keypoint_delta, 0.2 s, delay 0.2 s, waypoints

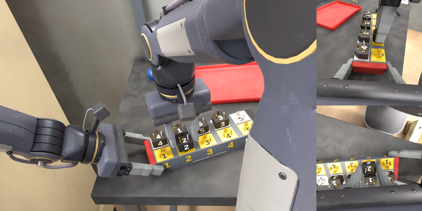R -18 419 392, 0 100 0, -97 0 -24, 37. L -92 464 393, 80 57 20, 24 0 -97, 75. Camera 489, -11 63 77, 99 17 0

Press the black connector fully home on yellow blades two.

R500485502499501499499501500 L501503500497503510502502491
